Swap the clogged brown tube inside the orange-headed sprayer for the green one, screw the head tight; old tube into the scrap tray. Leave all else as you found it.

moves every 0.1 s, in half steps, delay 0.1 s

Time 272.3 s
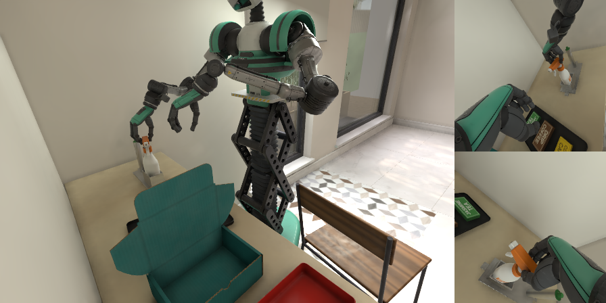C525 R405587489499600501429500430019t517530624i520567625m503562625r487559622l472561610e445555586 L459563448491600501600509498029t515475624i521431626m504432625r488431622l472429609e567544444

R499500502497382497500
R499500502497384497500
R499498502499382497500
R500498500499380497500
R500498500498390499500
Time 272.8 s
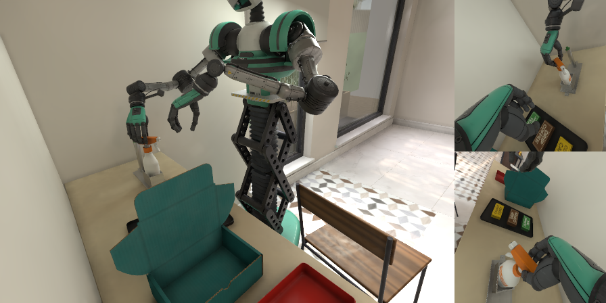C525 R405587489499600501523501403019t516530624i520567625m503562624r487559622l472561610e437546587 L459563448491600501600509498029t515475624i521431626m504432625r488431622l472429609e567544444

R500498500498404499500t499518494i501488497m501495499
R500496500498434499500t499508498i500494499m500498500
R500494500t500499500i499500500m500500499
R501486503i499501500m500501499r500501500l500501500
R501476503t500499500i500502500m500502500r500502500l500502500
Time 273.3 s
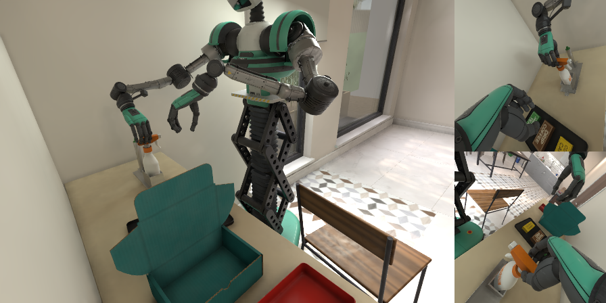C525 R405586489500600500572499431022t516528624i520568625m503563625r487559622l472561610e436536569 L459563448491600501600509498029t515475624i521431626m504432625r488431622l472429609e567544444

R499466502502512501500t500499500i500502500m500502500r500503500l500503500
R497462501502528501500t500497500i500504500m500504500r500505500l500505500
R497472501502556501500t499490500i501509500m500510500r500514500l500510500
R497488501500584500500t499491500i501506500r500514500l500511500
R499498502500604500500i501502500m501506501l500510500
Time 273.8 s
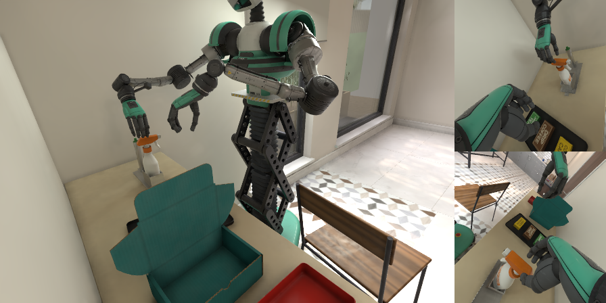C525 R405579489500600501551501414036t516522624i520576626m503571625r487570622l472570610e434538575 L459563448491600501600509498029t515475624i521431626m504432625r488431622l472429609e567544444

R502498501500610500500
R504498500500610500500m500501500
R503500499500608500500m500501500
R501502498500608500500
R501500498502610501500
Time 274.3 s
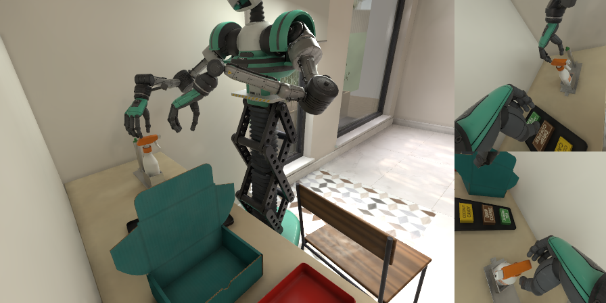C525 R405579490500600500461500408042t515518624i521576626m504575625r487576622l472577610e437546591 L459563448491600501600509498029t515475624i521431626m504432625r488431622l472429609e567544444

R501500498502610501500
R501500498502610501500
R500500500502610501500
R500498500502612501500
R501500498502610501500
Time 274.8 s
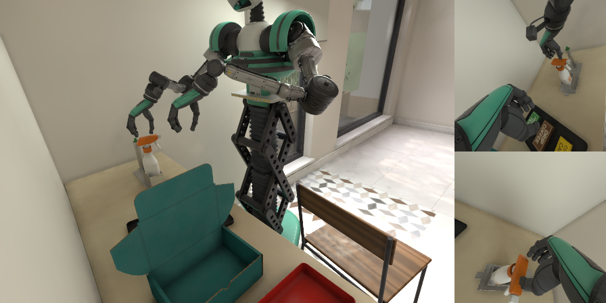C525 R405579489500600499403500478043t515518624i521576626m504575625r487576622l472577610e443552580 L459563448491600501600509498029t515475624i521431626m504432625r488431622l472429609e567544444

R501500498504610500500
R503500499504594500500e526472407
R501496498503572499500e536482420
R498496499502558501500e567500419
R502502501501554498500e583500415
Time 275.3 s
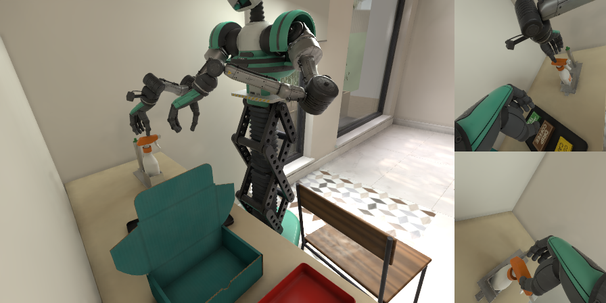C525 R404578489499600499416500554043t515518624i521576626m504575625r487576622l472577610e451549557 L459563448491600501600509498029t515475624i521431626m504432625r488431622l472429609e567543444

R507514503503546499500t500505500i500494500m500495500r500495500l500497500e563488434
R506528500503534499500e525482465
R502538501503520499500t500505500i500494500m500495500r500495500l500497500e498488488
R499540502t500504500i500494500m500495500r500495500l500496500e488496502
R499528502t500504500i500494500m500495500r500495500e491500507
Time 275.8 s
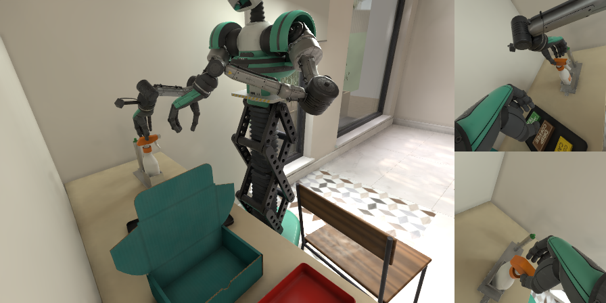C525 R405584489500600500436500577031t515523624i521569626m504570625r487570622l472574610e462547544 L459563448491600501600509498029t515475624i521431626m504432625r488431622l472429609e567544444

R502512501500500500500t500504500i500494500m500495500r500495500l500496500
Rt500504500i500494500m500495500r500495500l500495500
Rt499500500i500499500m500495500r500495500l500494500
R500500500m500495500r500495500l501494499
Rm500494500r500495500l501494499
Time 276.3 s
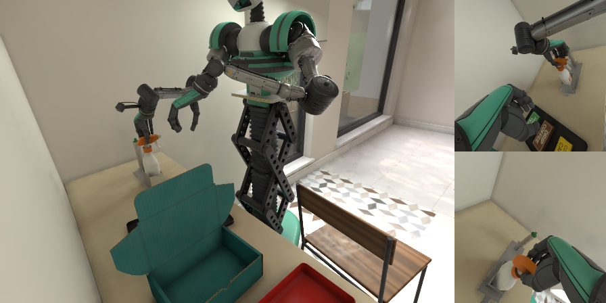C525 R405587489500600500436500577023t515525625i521564626m504562626r487562622l472566610e461547545 L459563448491600501600509498029t515475624i521431626m504432625r488431622l472429609e567544444

R500500500500492500500m500494500r500495500l500494500
R500498500500470500500t501509498i500495499m500499499r500496500l500494500e482518534
R500500500500444500500t501518496i500491498m500498498e466532564
R498500499500414500500t501525493i500488496m500497497
R501500498498394499500i499486495m500495497e468546601
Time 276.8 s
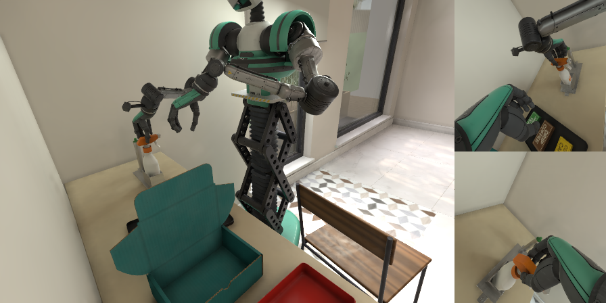C525 R405586489500600500418500558020t517527624i521564626m504560626r487556622l473558609e458550551 L459563448491600501600509498029t515475624i521431626m504432625r488431622l472429609e567544444

R503500499498384499500i499484495m501493497r500498500l500499500
R504500500498384499500
R503498499498384499500l500499500
R503498499498384499500t499522493r501496499
R503500499498382499500
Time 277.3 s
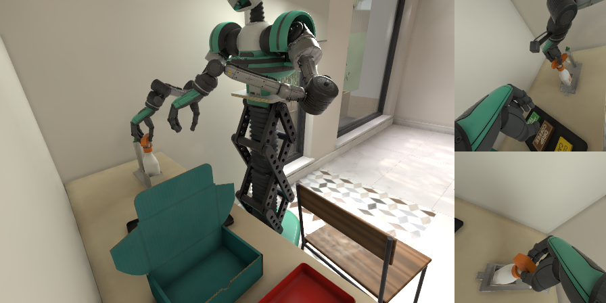C525 R405586488500600501407500464019t517528625i521564626m504560625r487555622l472556609e451558576 L459563448491600501600509498029t515475624i521431626m504432625r488431622l472429609e567544444

R504500500498382499500
R504498501499384497500r500499499
R504498501499384497500
R504498501497384497500
R503498503497384497500t498522493r500497499
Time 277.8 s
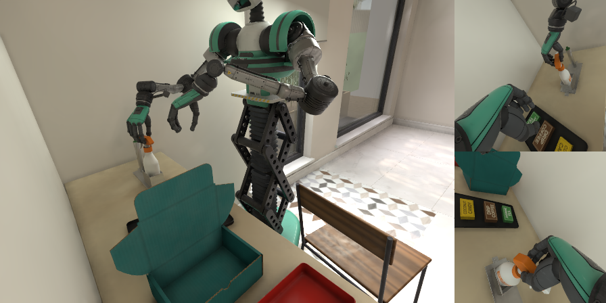C525 R406586488499600501481501402019t516528625i521564626m504559625r487555622l472556609e442552588 L459563448491600501600509498029t515475624i521431626m504432625r488431622l472429609e567544444

R503498503499382497500
R502496501498388499500
R502496501496408499500
R502496501498432499500t499515496i500490497m500496499r501499499
R499494502500464500500t500504499i500498499m500499499r500499500
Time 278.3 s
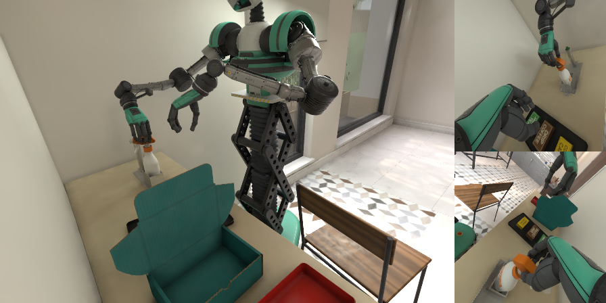C525 R406586489500600500565500424019t516527625i521564626m504559625r487554622l472556609e437541574 L459563448491600501600509498029t515475624i521431626m504432625r488431622l472429609e567544444

R499490502t500499500i500501500m500501500r500501500l500501500
R501482503500498500500t500499500i500501500m500502500r500501500l500502500
R499470502500504500500t499499500i500502500m500502500r500503500l500503500
R495462502500520500500t499498500i500502500m500503500r500503500l500503500
R492464503500542500500t499494500i500506500m500508500r500509500l500508500
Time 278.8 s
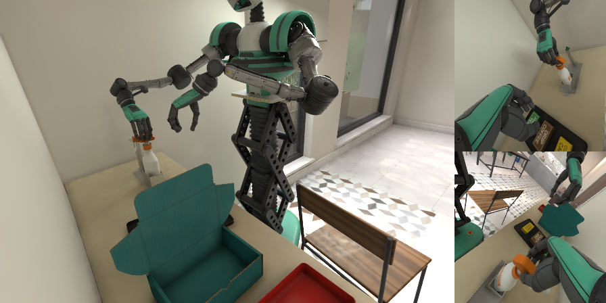C525 R406582489500600500571500430024t516525625i521567626m504562625r487557622l472559609e436537569 L459563448491600501600509498029t515475624i521431626m504432625r488431622l472429609e567544444

R494480504502572501500t499491499i500510499m500513500r500515500l499516501
R499494504502594501500t499495500i500507499l500512501
R501500503500606500500t500498500r500511500l500511500
R502500501500608500500
R503500499500608500500
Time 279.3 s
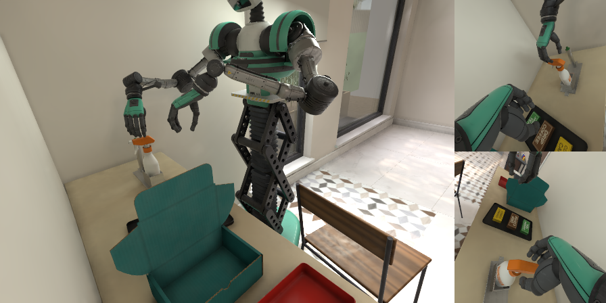C525 R405578490500600501508501400043t515518625i521575625m504575625r487574622l472576610e437545585 L459563448491600501600509498029t515475624i521431626m504432625r488431622l472429609e567544444

R503500497500608500500
R501500496500608500500e527532487
R501498498500608500500
R498500499502608501500
R500500500502610501500
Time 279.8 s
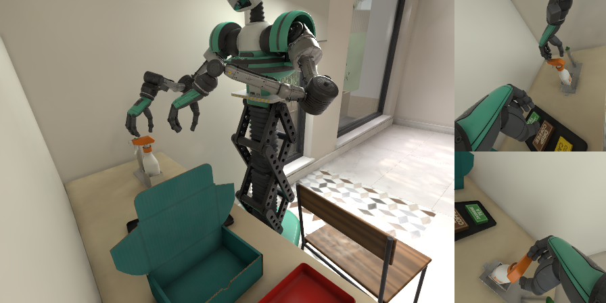C525 R405578489500600499425500434043t515518625i521575625m504575625r487576622l472578609e442552587 L459563448491600501600509498029t515475624i521431626m504432625r488431622l472429609e567544444

R501500498502610501500
R501500498504608500500
R501500498504608500500
R503500499504602500500e526474403
R503500499504582500500
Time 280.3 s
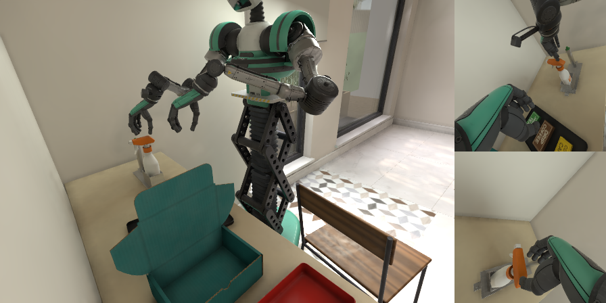C525 R405578489500600499402500522043t515518625i521576625m504575625r487576622l472578609e450554567 L459563448491600501600509498029t515475624i521431626m504432625r488431622l472429609e567544444

R500498500502562501500e528478434
R500498500500552500500e561492427
R502502501501548498500t500504500i500498500m500497500r500497500l500499500e573492426
R506520502503540499500t500507500i500495500m500495500r500495500l500496500
R504534500502528501500m500495500r500494500
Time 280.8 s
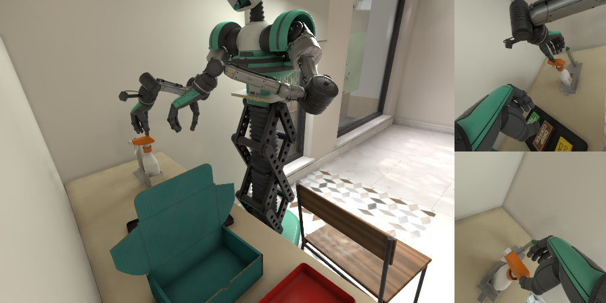C525 R405578489501600499426501568039t515520625i521574625m504574625r487574622l472577609e461549548 L459563448491600501600509498029t515475624i521431626m504432625r488431622l472429609e567543444

R500538500502516501500t500506500i500495500m500495500r500494500l501496500e493492497
R499534502t500505500i500495500m500495500r500494500l501496500e484496507
R499520504t500505500i500495500m500495500r500494500l500495500e488500508
R502508501t500505500i500495500m500495500r500494500l500496500
Rt499500500i500499500m500495500r500494500l500495500
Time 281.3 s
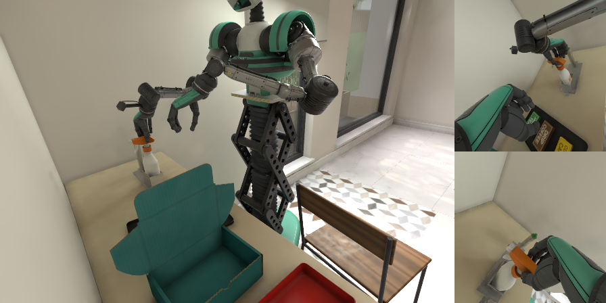C525 R405586489500600500433500575023t516528625i521567625m504565626r487565622l472570610e461548546 L459563448491600501600509498029t515475624i521431626m504432625r488431622l472429609e567544444

Rm500495500r500494500l500494500
Rm500494500r500494500l500494500
Rt500508498i500496499m500499499r500499500l500494500
Rt501518495i500492498m500499498
Rt502525492i500489497m500497497
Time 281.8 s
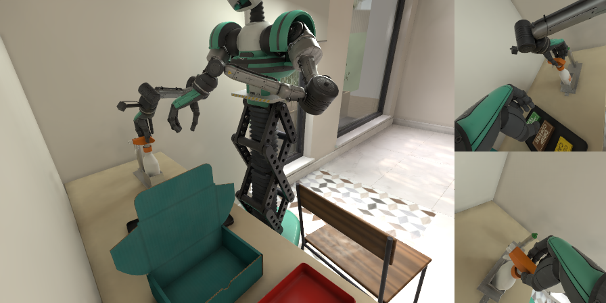C525 R405586489500600500433500574021t515528625i521565625m504562626r487558622l472561610e461548546 L459563448491600501600509498029t515475624i521431626m504432625r488431622l472429609e567544444

R500500500500486500500i500488497m500494498r501498499e489508517
R498498499500454500500r501496498e469524552
R497500501500422500500t501521493i499487496e460538583
R500500500498396499500
R502500501499384497500
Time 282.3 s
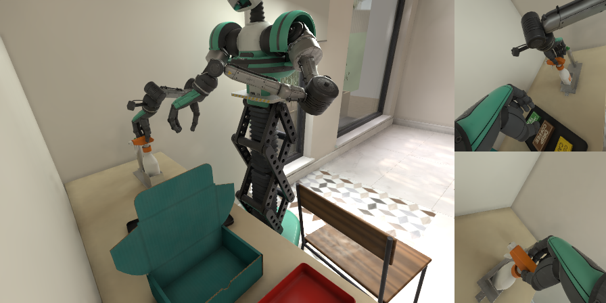C525 R405586489500600501411499546019t517530624i521566626m504562625r488558621l472560610e457552555 L459563448491600501600509498029t515475624i521431626m504432625r488431622l472429609e567544444

R503500499498380499500
R503500499498380499500
R503500499498378499500
R503500499498378499500t498521493r500499500
R503500499498378499500
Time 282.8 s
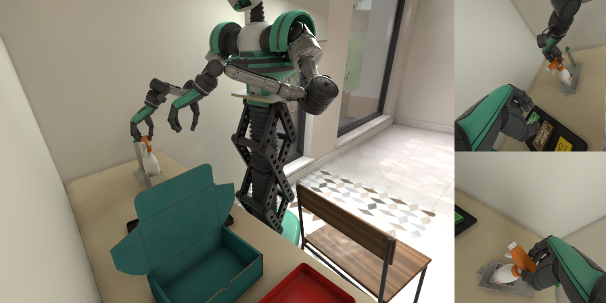C525 R405586489500600501415500447019t517530624i520566625m504562625r488557621l472560610e449558580 L459563448491600501600509498029t515475624i521431626m504432625r488431622l472429609e567544444

R502500501499378497500
R502500501499380497500
R500500500497386497500
R502498501497398497500
R500488500497424497500
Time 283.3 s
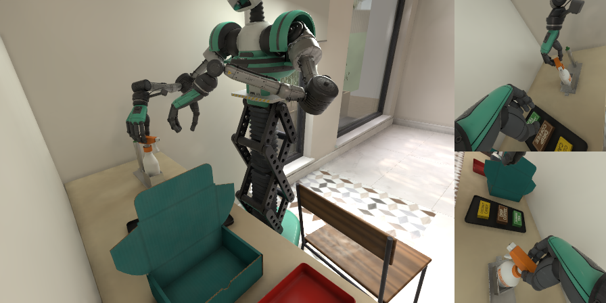C525 R406586489499600501501501400019t516530624i520566625m504562625r488558621l472560610e440550588 L459563448491600501600509498029t515475624i521431626m504432625r488431622l472429609e567544444

R500468500498460499500
R500452500
R499450502
R499460502
hold
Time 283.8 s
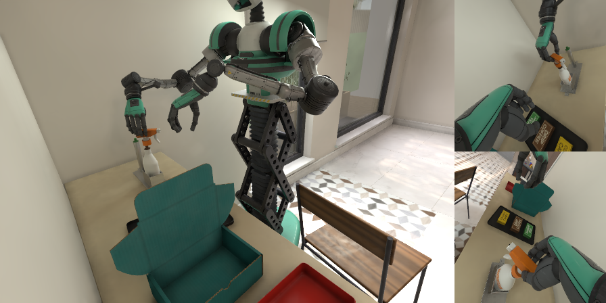C525 R406577489499600500526500403019t516530624i520566625m504562626r487558622l472560610e437544583 L459563448491600501600509498029t515475624i521431626m504432625r488431622l472429609e567544444

R500494500
hold
hold
R500498500500526500500
R500498500500554500500
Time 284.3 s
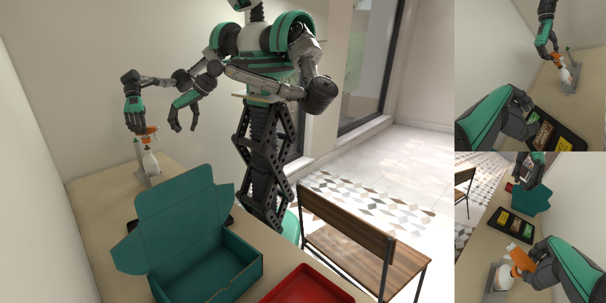C525 R406576489500600500525500403019t516530624i520566625m504562626r487558622l472560610e436544583 L459563448491600501600509498029t515475624i521431626m504432625r488431622l472429609e567544444

R502500501502586501500
R502500501502604501500
R503500499500598500500
R504498500500578500500
R517500511500554500500
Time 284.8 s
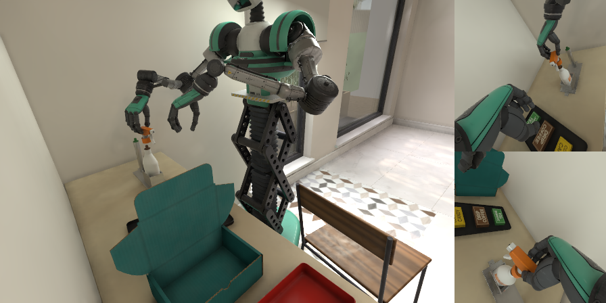C525 R406575489500600500453500412019t516530624i520566625m504562626r487558622l472560610e439549589 L459563448491600501600509498029t515475624i521431626m504432625r488431622l472429609e567544444

R533502524499536502500 L497500501
R551504540500530500500 L484504513500502500500
R563504547502532501500 L467510530
R567512548502536501500 L447518546500502500500
R565526547503536499500 L433524555500504500500
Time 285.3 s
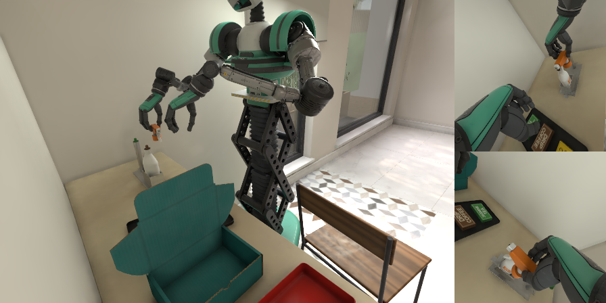C525 R417576497499600500426499432019t516530624i520566625m504562626r487558622l472560610e444554594 L454565452491600501600509497029t515475624i521431626m504432625r488431622l472429609e564545445

R555552539501532498500 L422526562
R544578530501528498500 L419528563500504500500
R527596519503520499500t499520493m501493497 L420526565499504502500
R513604510503512499500 L420526565499504502500
R504606501502506501500 L420526565499504502500
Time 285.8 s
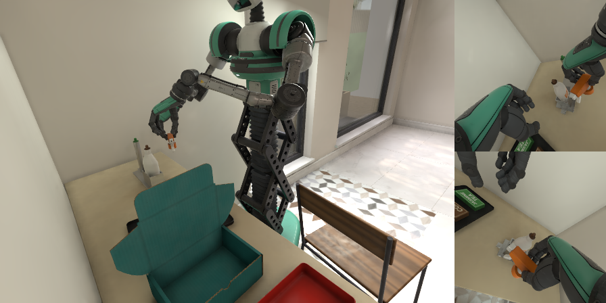C525 R428593504500600500412500452019t515530624i521565625m504562626r487558622l472560610e453561600 L435571467492600501599509493029t515475624i521431626m504432625r488431622l472429609e545549451

R502606501500504500500 L421526563
R500602500500504500500 L421526563499504502500
R502596501500504500500 L421528563
R500576500 L425530559500504500500
R502556501t500516496i500491498m500495498r500498499 L434532553
